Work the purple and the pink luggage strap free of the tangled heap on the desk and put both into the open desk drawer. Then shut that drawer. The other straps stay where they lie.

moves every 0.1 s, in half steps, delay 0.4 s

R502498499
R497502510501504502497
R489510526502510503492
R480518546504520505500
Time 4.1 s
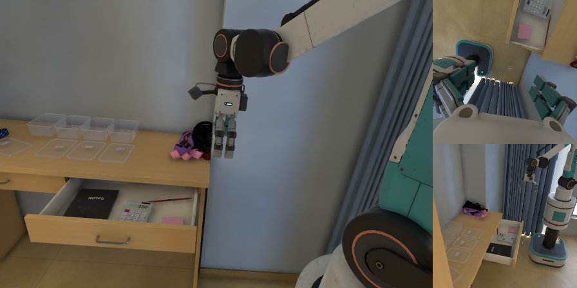C526 R512580413500600500501500600120e571463326

R471526565505528506494
R466532577506530508500
R464534581506532508494
R463534584507534510500
R463532584507534510494
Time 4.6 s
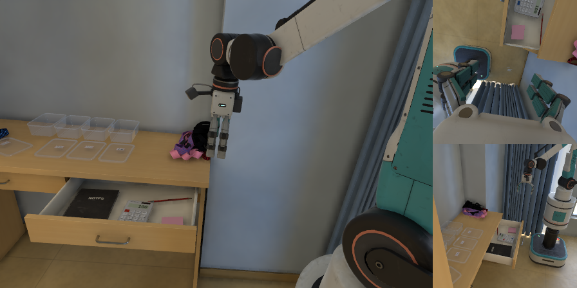C526 R509583421498600502512498599110e568464331

R464532581507534510500
R462534579509534508494
R462534582509534508500
R462532582507534510494
R465532582507534510500
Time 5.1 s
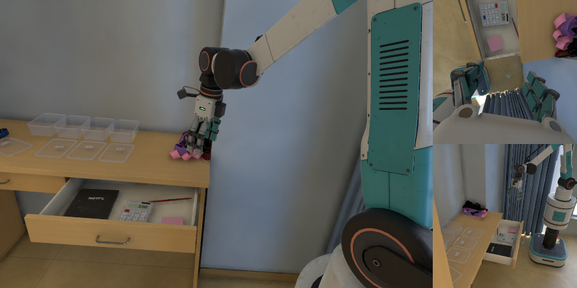C526 R499592441492599508540496592095e556469351

R465534582509534508495
R462534582509534508500
R462532582507534510494
R462532582507534510500
R465532582509534508496
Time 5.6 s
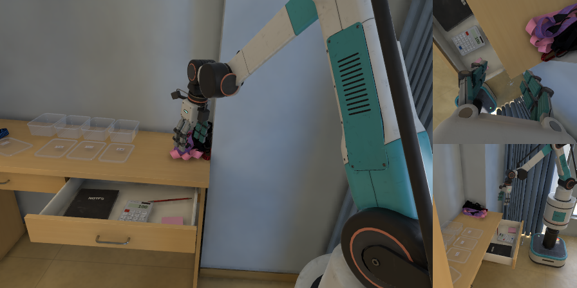C526 R487604467488598518570495571080e546479368

R466530577508532507500
R468526567506528508500
R476518551505522506500
R487508533505514504500
R494500515504506502500
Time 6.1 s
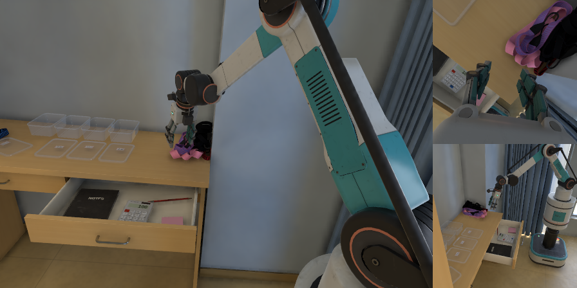C526 R476614490489595528590497544067e536493384

R498498504501502502500
hold
hold
hold
hold
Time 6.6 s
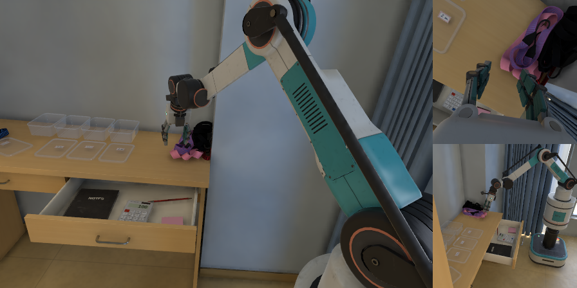C526 R471619500490594532595500531067e532503391

R502494499
R503492498
hold
R502494496
hold
R502496499
R503500500500500500491
R504518505
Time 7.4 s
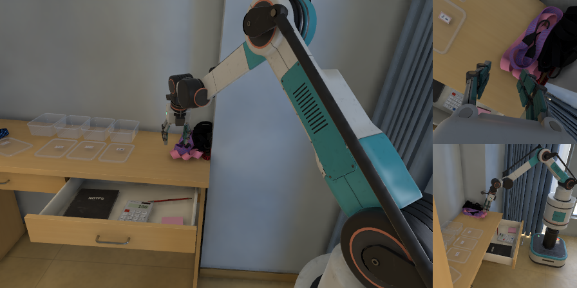C526 R471618500490594532595500530067e532503391

R503542510500500500483
R503556513
R504560512
R503550508
R502538503
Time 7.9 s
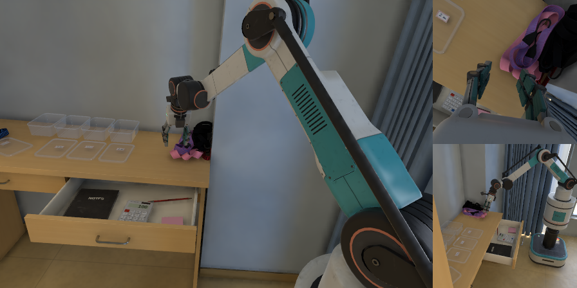C526 R471621501490594532595500531058e531504392

R503532500
R503530498
R503518498
hold
R502498499
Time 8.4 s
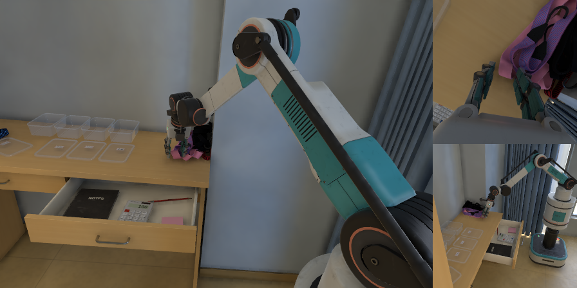C526 R471636504490594532595500531050e529514398

R502498499500500500460
R502498499501500502460
R500498497501500502460
R500498497498500501500
R502498499499500498490
R502498499500500500494
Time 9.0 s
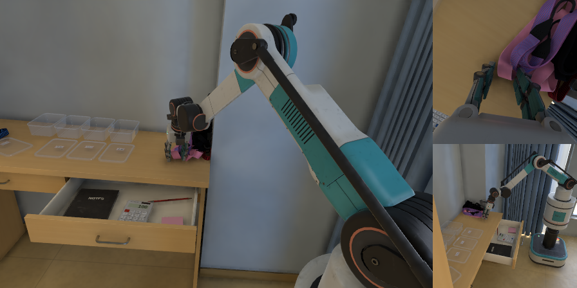C526 R472640504490594533595499531050e528516399

R502496499500500500490
R502498499500500500490
R502498499500500500490
R502496499500500500492
R502496499500500500492
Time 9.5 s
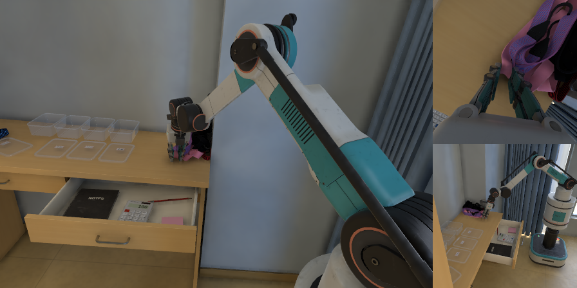C526 R471640504490594533595500531024e528516399

hold
hold
hold
hold
hold
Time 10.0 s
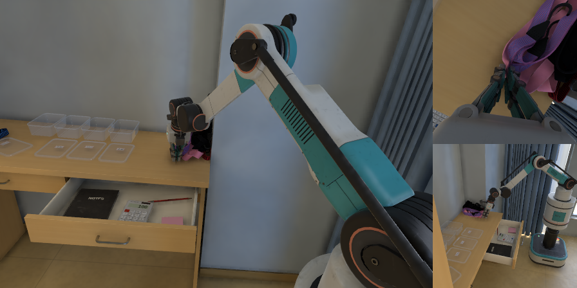C526 R472640504490594533595499531007e528516399

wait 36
R499494476501502502500
R495490451501506502500
R493488435500508500500
R491490432499508498500
R492494433497508500500
R492496433497508500500
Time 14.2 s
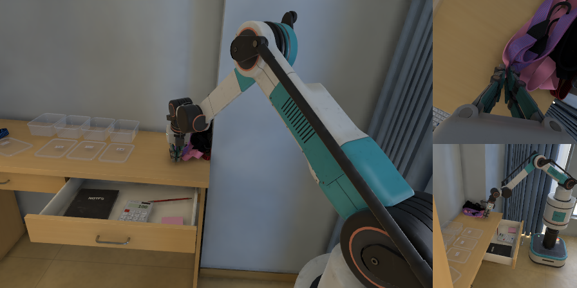C526 R471639501490594533596500529007e528515398

R493496432497508500500
R492498433496508501500
R493500442494506499500
R495500454496506498500
R497500472
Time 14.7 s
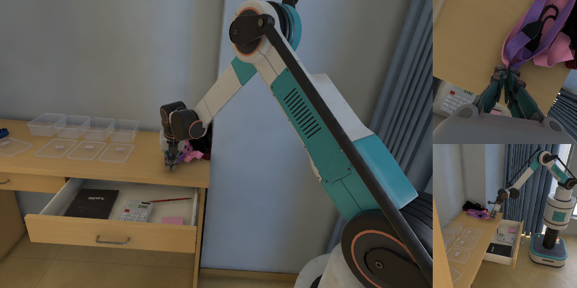C526 R469638482493594533598500522007e525507390

R500498490
hold
hold
hold
hold
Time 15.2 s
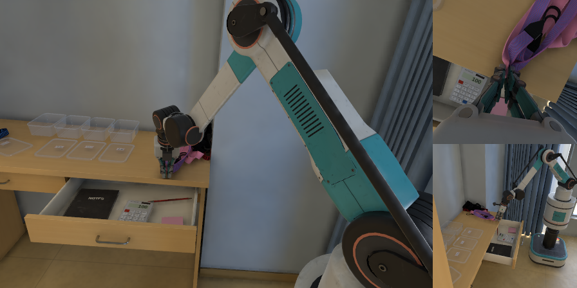C526 R467639471495595531599499517007e523503385

hold
hold
hold
R502496499500500500535
hold
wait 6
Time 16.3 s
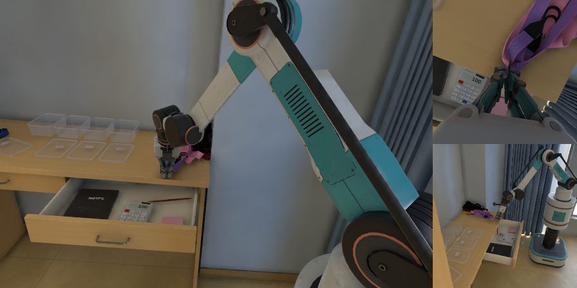C526 R467639471495595531599499517007e523503385

R502484499498504501514
R504462502496514501500
R509444511494520499526
R514436525494524499500
R518448537496518501523
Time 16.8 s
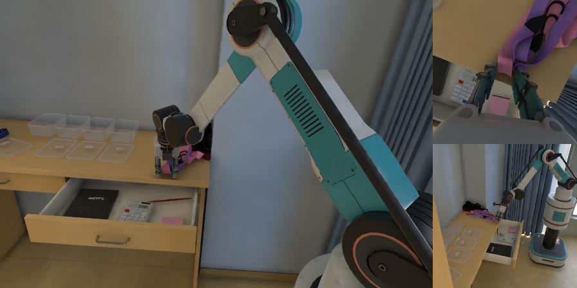C526 R467639471495595531599499517042e523503385

R521472544497508500500
R517488535
R509494516
hold
hold
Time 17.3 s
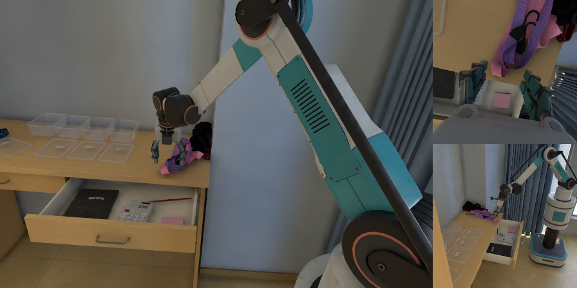C526 R469627475500596527600500502082e527499383

hold
R507514515501500502496
R513528527
R513534523
R506534511
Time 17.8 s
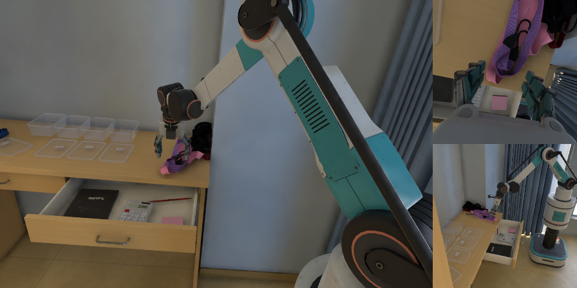C526 R472625481501597526600499500089e528500385

R503532500
R502528499
R502516499
hold
hold
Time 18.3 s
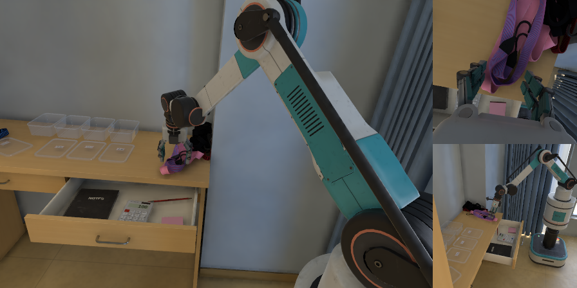C526 R473633486500597526600500500085e527505390

R503496498500500500460
R502496499500500500460
R502496499500500500460
R502496499500500500460
R502496499500500500490
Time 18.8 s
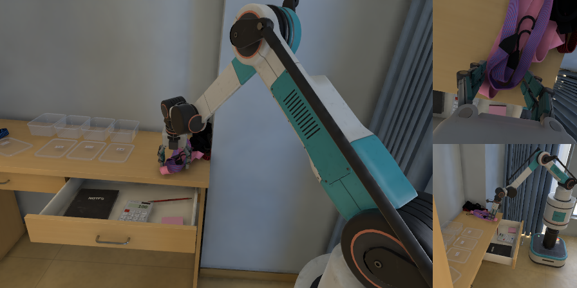C526 R473637486500596526600500500085e526508392

R500498497500500500490
R500498497500500500490
R502498499500500500490
R502496499500500500490
R502496499500500500490
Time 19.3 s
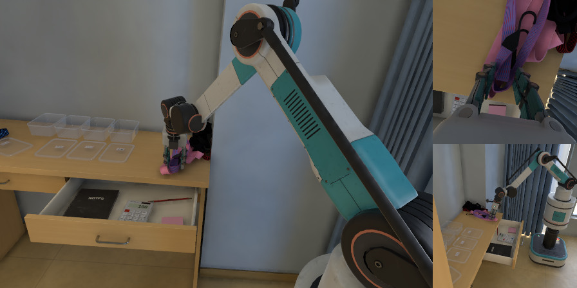C526 R473637486500597526600500500046e526508392

R502498499500500500490
R502498499501500502490
R502496499500500503490
R503496498498500501490
R502498499500500500490
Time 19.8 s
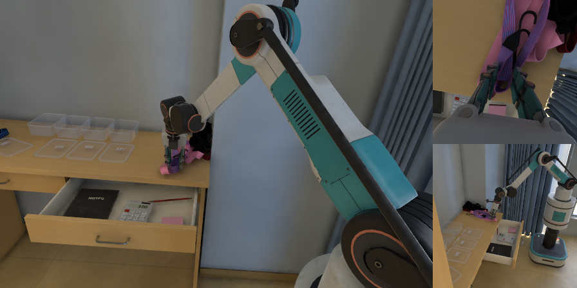C526 R473637486501597526600499500028e526508392

R502498499500500500492
R502496499500500500492
R502496499500500500495
R502498499500500500495
hold
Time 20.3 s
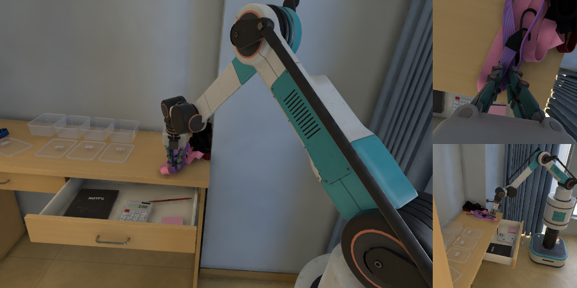C526 R473637486500597526600500500016e526508392

hold
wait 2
R500472497
R496442495
R494416492497500500500
R492398493496500501500
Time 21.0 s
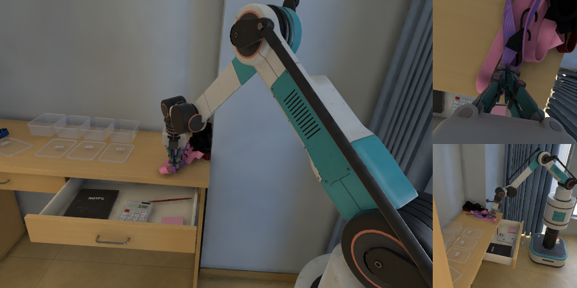C526 R473637486500597526600500500006e526508392

R488390491496500501500
R482390486497500500500
R465400474497500500500
R447416460496500501500
R429444446496500501500
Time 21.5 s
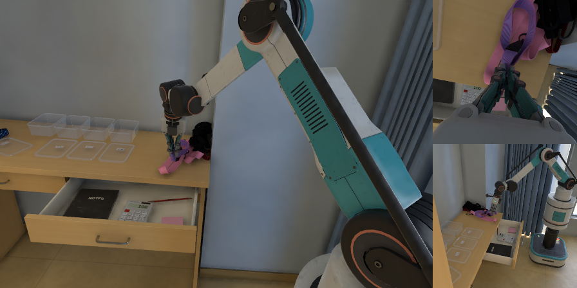C526 R472621485500597524600500500006e529500386

R417468438497500500500
R412490434497500500500
R412502434
R415508434496500501500
R415508434
